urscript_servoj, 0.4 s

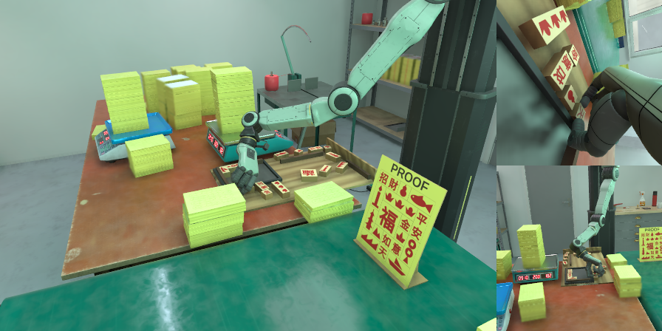R joints 51 28 50 49 -81 -147, 569 -336 805, 55 -14 -83, 26 97 0, 12, tips 21 34 128, 23 78 131, 8 52 79, -13 49 71. Torso joints 739. Base. Camera 1111 614 1439, -48 -76 -44, -83 55 -4
servoj([0.8853, 0.4898, 0.8703, 0.8633, -1.4219, -2.5679])
rq_move(229)
set_thumb([0.021, 0.034, 0.128])
set_index([0.023, 0.078, 0.131])
set_middle([0.008, 0.052, 0.079])
set_ring([-0.013, 0.049, 0.071])
set_torso([0.739])
set_base([0.000, 0.000, 0.0000])

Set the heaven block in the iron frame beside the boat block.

servoj([0.8847, 0.4675, 0.9650, 0.8584, -1.4709, -2.5108])
rq_move(255)
set_thumb([0.023, 0.042, 0.126])
set_index([0.024, 0.068, 0.127])
set_middle([0.008, 0.053, 0.076])
set_ring([-0.013, 0.051, 0.067])
